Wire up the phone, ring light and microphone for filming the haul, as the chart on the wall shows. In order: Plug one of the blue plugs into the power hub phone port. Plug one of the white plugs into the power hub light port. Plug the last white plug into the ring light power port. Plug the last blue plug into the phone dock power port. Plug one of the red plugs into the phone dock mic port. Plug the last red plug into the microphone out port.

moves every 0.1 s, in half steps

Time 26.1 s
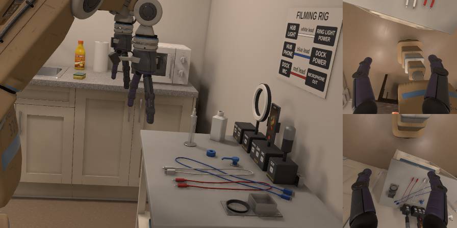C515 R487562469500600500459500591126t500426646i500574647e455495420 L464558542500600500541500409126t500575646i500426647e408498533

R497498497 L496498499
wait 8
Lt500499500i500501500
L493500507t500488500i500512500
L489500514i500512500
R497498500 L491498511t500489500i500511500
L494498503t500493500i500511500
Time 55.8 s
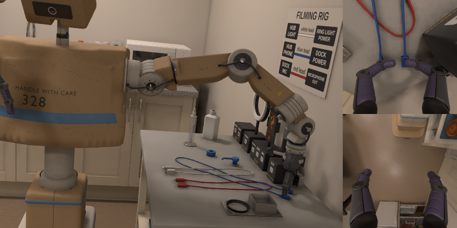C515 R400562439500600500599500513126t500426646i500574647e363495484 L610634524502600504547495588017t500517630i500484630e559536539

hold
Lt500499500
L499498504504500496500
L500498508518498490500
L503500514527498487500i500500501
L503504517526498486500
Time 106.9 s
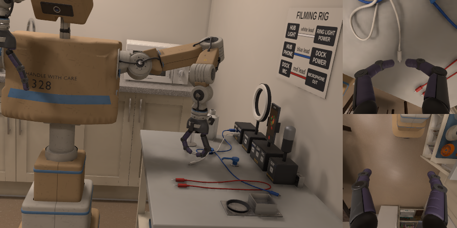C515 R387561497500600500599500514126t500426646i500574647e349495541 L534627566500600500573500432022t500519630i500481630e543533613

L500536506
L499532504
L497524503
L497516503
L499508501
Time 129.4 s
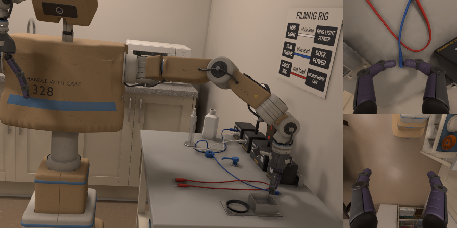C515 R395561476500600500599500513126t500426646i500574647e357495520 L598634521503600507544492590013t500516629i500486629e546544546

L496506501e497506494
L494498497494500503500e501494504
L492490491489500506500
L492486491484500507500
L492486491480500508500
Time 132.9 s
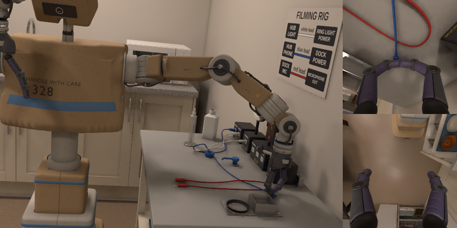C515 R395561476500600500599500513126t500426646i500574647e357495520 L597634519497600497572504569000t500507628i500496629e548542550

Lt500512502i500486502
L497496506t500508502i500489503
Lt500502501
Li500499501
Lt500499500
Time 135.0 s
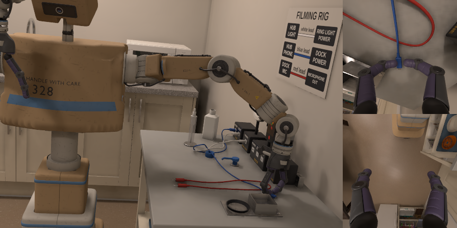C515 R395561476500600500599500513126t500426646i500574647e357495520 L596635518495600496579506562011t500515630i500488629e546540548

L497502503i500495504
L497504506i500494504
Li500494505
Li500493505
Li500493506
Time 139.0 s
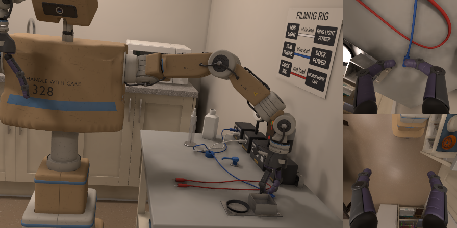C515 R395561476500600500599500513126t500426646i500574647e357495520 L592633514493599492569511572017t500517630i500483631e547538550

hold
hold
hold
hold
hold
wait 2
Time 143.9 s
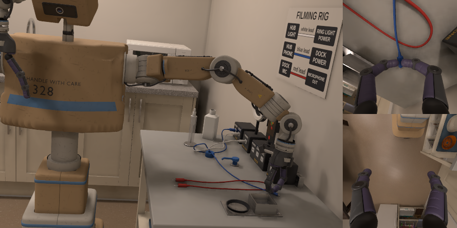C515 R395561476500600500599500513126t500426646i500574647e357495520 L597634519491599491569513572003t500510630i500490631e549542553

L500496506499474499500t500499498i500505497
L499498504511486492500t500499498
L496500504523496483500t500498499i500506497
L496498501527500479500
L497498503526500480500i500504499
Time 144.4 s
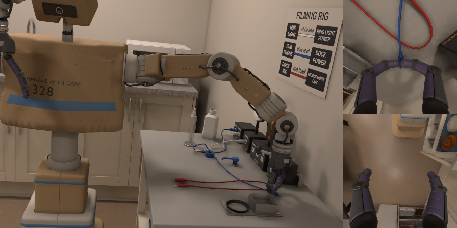C515 R395561476500600500599500513126t500426646i500574647e357495520 L598633520500600499560500580000t500509629i500492630e546539547

L497500506516500487500
L497500506
hold
hold
L497500506i500502500
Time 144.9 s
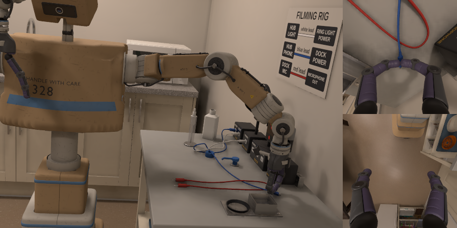C515 R395561476500600500599500513126t500426646i500574647e357495520 L598633520508599509560489580000t500509629i500493629e544538544

L499500507t500499500i500501500
L501500510496500504500t500501500i500499500
L503500511490500507500t500503500i500496501
L501500510491500506500t500506500i500494501
Lt500504500
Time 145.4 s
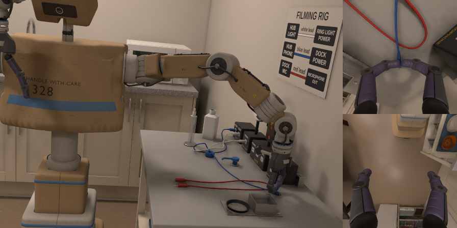C515 R395561476500600500599500513126t500426646i500574647e357495520 L599634522504600504560494580003t500512630i500492628e546539547

Li500495502
Li500495502
Li500495503
hold
Li500496503
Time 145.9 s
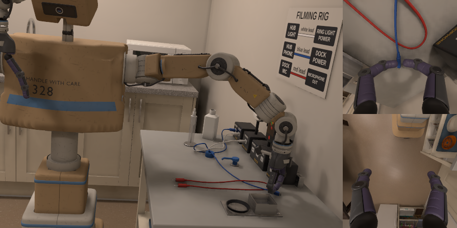C515 R395561476500600500599500513126t500426646i500574647e357495520 L599634522504600504560494580009t500514629i500488628e546539547

hold
hold
Li500497503
hold
Li500498503
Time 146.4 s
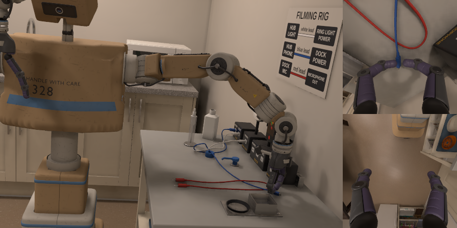C515 R395561476500600500599500513126t500426646i500574647e357495520 L599634521504600504560494580011t500514629i500486629e546539547

hold
Li500499503
Li500500503
hold
Li500502499
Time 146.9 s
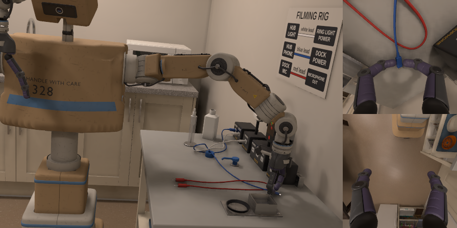C515 R395561476500600500599500513126t500426646i500574647e357495520 L599634522504600504560494580013t500514629i500485632e546539547

Li500502498
Li500502497
hold
Lt500501500i500499500
hold
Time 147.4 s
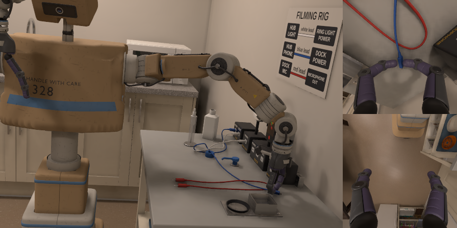C515 R395561476500600500599500513126t500426646i500574647e357495520 L599634522504600504560494580010t500514629i500487629e546539547

hold
Li500499501
Lt500500501
hold
L496492501497500503500
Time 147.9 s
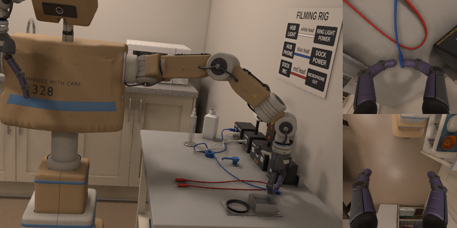C515 R395561476500600500599500513126t500426646i500574647e357495520 L599634522504600504560494580013t500515630i500486630e546539547

L493490501491500506500
L492490500489502508500
L493490499489504508500
L492492497489504508500
L490494496489504508500
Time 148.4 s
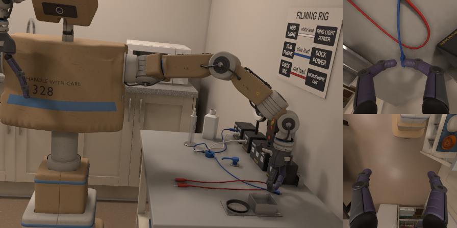C515 R395561476500600500599500513126t500426646i500574647e357495520 L598633521498600496561504579013t500515630i500486631e548539551

L490496496490506507500
L492498494494506503500
L490500496499504501500
L492500497499506501500
L493498499
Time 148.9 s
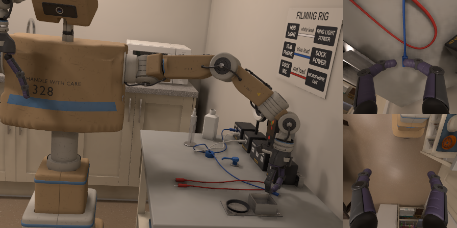C515 R395561476500600500599500513126t500426646i500574647e357495520 L596633519493599491564511576013t500515630i500486631e549540553

hold
hold
hold
hold
Lt500499499i500501500
L497496506t500495500i500505500
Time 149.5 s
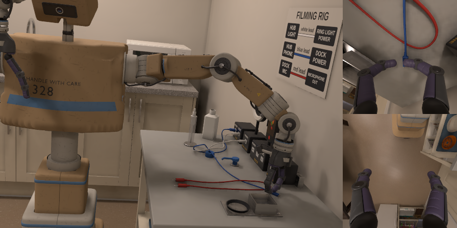C515 R395561476500600500599500513126t500426646i500574647e357495520 L596633518493599491565512575012t500515630i500486631e549540553

L499496507
L500496508t500496500i500505500
L500496508t500497500i500505500
L500498506t500497500i500505500
L499496504t500497500i500505500
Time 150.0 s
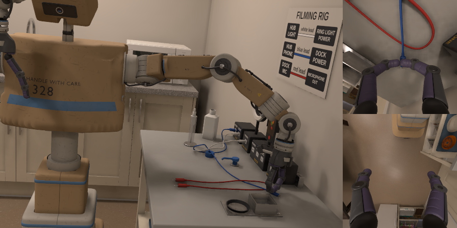C515 R395561476500600500599500513126t500426646i500574647e357495520 L597634520493599491565512575000t500508630i500493631e549541553

Lt500496500i500503500
Lt500499499i500504498
Lt500498498i500504497
Li500505497
Lt500498499
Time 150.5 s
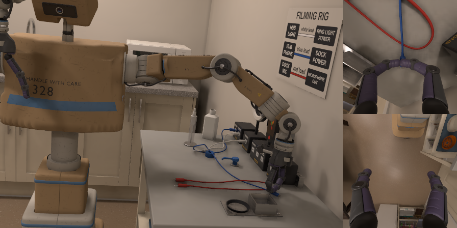C515 R395561476500600500599500513126t500426646i500574647e357495520 L597634520493599491565512575000t500507630i500494631e549541553

hold
L497496503501500499500
L497494503507500493500
L499492504513500487500i500503498
L499494507513500487500
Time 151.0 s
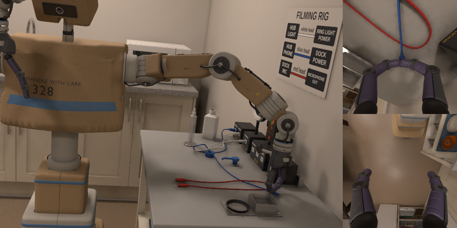C515 R395561476500600500599500513126t500426646i500574647e357495520 L597633520497600496566505575000t500507630i500495631e547539551

L503496511513500490500t500499499
L503498508513500490500
L500498506511500489500
L497498503513500487500
L496498501511500489500
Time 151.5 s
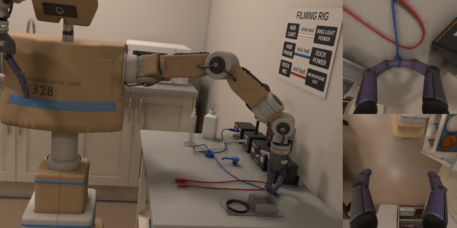C515 R395561476500600500599500513126t500426646i500574647e357495520 L599634522507599507566490575000t500508630i500495631e544538545

L496498501507500493500
hold
hold
Lt500499499i500502499
hold
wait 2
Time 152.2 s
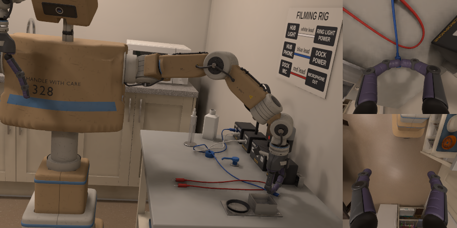C515 R395561476500600500599500513126t500426646i500574647e357495520 L599634522510599510565485574000t500508630i500495630e543538543

hold
L497496503496500504500t500500499i500500499
L499496504490500510500t500504500i500495500
L501496507486500511500t500508500i500490500
L501496507486500511500t500508501i500490501
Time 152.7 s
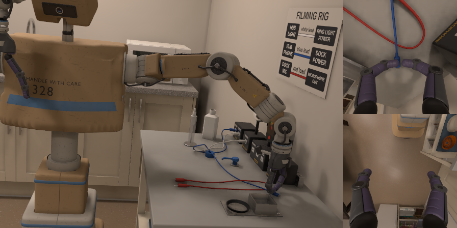C515 R395561476500600500599500513126t500426646i500574647e357495520 L599634522504600503566495575008t500514630i500489630e545538547

L500498508487500510500t500505501i500491501
L500496508491500508500t500501500i500495501
L500496506494500506500
hold
Li500500501
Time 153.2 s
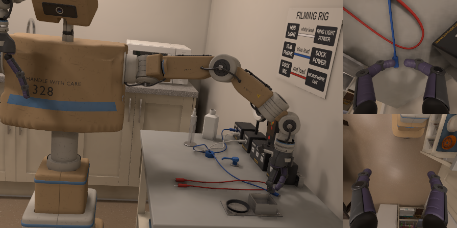C515 R395561476500600500599500513126t500426646i500574647e357495520 L600634523498600498566503575016t500516630i500483631e548541551

Lt500499500i500501500
Li500502500
hold
hold
hold
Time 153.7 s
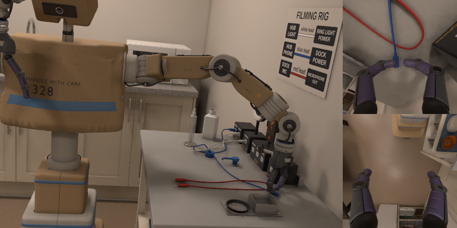C515 R395561476500600500599500513126t500426646i500574647e357495520 L600634523498600498566503575014t500515630i500485630e548541551

L497498503493500504500
L497498503489500508500t500498499i500504498
L496496501487500510500t500496498i500507497
L494496503489500508500t500494497i500509495
L494496503494500506500t500501501i500498502
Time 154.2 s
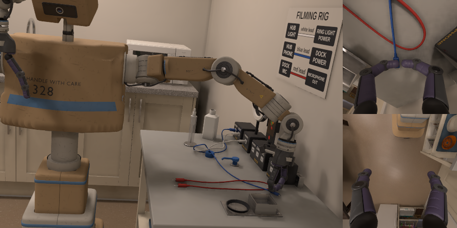C515 R395561476500600500599500513126t500426646i500574647e357495520 L599634523491599489565514575002t500511627i500492627e550543555

L496494501497500503500
hold
hold
hold
L496496501i500498500
L494496500499500501500
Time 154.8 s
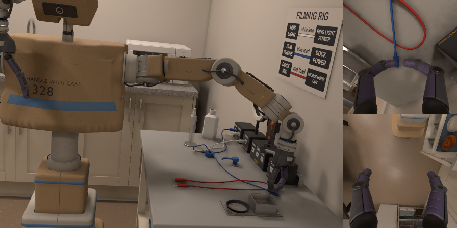C515 R395561476500600500599500513126t500426646i500574647e357495520 L600634522490599488565515575011t500514630i500487630e550544556

L494496500
L494496500496500501500
hold
L494496500i500500501
L494496500499502501500
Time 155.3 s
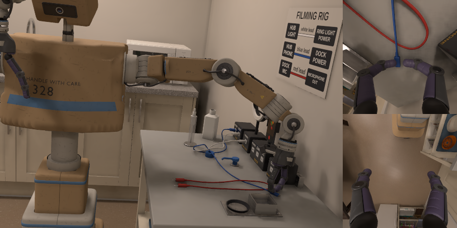C515 R395561476500600500599500513126t500426646i500574647e357495520 L599634522489598486565518574012t500515630i500485630e551545556

hold
L496496504500500500500
hold
hold
hold
hold
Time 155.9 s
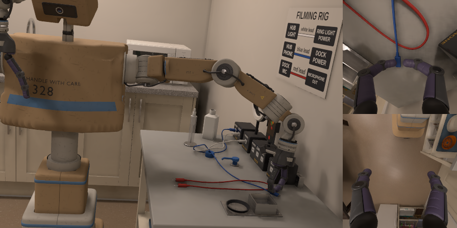C515 R395561476500600500599500513126t500426646i500574647e357495520 L599634521488598486565518574012t500515630i500486631e551545556

L492496500497500503500
L489498497
L489498497504500496500
L492500500514500486500
L493500501520500480500
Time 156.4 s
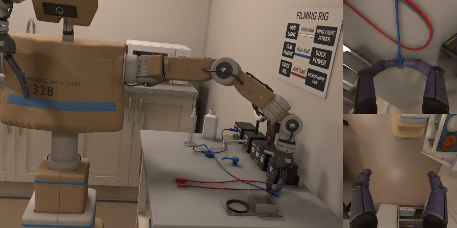C515 R395561476500600500599500513126t500426646i500574647e357495520 L598635521491599490566513574012t500515630i500485631e550543554

L496498501521500482500
L497498503516500487500
L497500503507500493500
hold
L496496504501500499500
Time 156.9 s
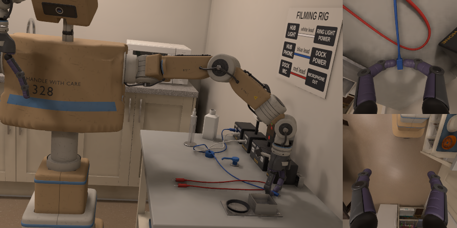C515 R395561476500600500599500513126t500426646i500574647e357495520 L598636521501600501566499575012t500515630i500485631e547540548

Li500501499
hold
hold
hold
hold
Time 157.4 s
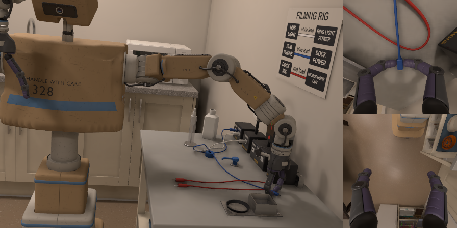C515 R395561476500600500599500513126t500426646i500574647e357495520 L598636521502600501566498575012t500515630i500486630e546540548

Lt500495500i500505500
hold
Lt500499499i500502499
Lt500494495i500513492
Lt500487490i500521484
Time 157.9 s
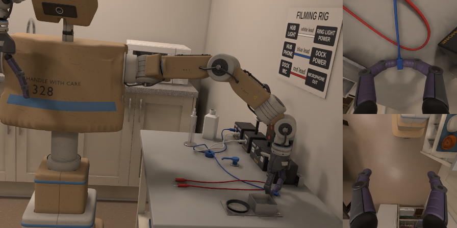C515 R395561476500600500599500513126t500426646i500574647e357495520 L598636521502600501566498575009t500513630i500488630e546540548

Lt500484489i500524481
L497490503t500485490i500523483
L496474501t500484490i500524484
L492452500
L483428494
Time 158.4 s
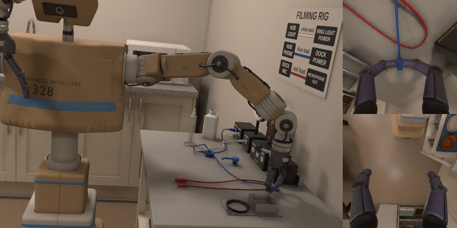C515 R395561476500600500599500513126t500426646i500574647e357495520 L598631521502600501566498575006t500511628i500488629e546536549

L473414496500496500500e477436500
L466402508500486500500e470420510
L465404532500476500500
L467414564501468501500
L474430590501464501500
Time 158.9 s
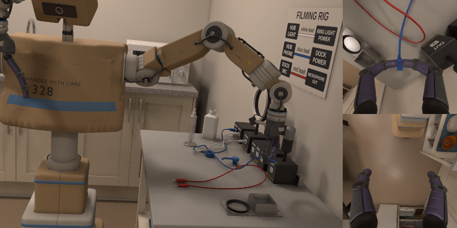C515 R395561476500600500599500513126t500426646i500574647e357495520 L591610524502600500556499583006t500511629i500488629e539514557

L481444600501462501500
L481452603501462501500
L481456609501462501500
L480460607501464501500
L483468593501468501500e486486568
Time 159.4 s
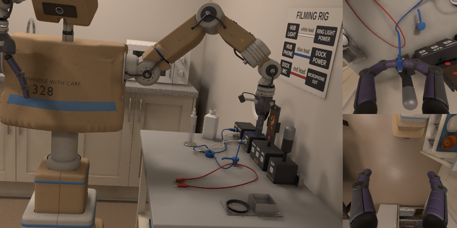C515 R395561476500600500599500513126t500426646i500574647e357495520 L586596554502600500522500598006t500511629i500488629e533502578

L487476578503474500500e494496562
L491484557503484500500e498502544
L493488535501492501500e500504523
L494492517e501504507
hold
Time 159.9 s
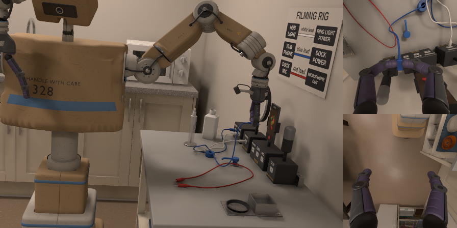C515 R395562476500600500599500513126t500426646i500574647e358496520 L584592567501600500508500600006t500511629i500488629e532501590

hold
hold
hold
hold
L499498501
hold
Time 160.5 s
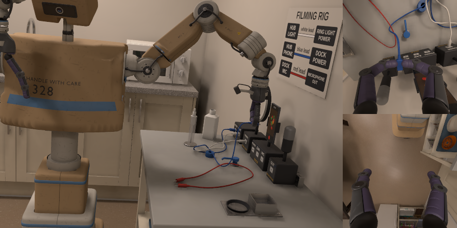C515 R395561476500600500599500513126t500426646i500574647e357495520 L584592567501600501508499600006t500511629i500488629e532501590

hold
L499494521500496500500
L500492542500490500500
L500492565500484500500
L498494581500480500500
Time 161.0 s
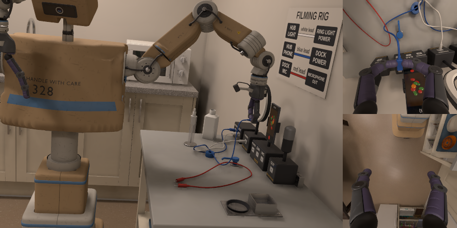C515 R395561476500600500599500513126t500426646i500574647e357495520 L584592577501600501499499600006t500511629i500488629e531501594

L497504588500478497500
L495518583501478499500
L494540568500486500500
L497562548500494500500
L498568527
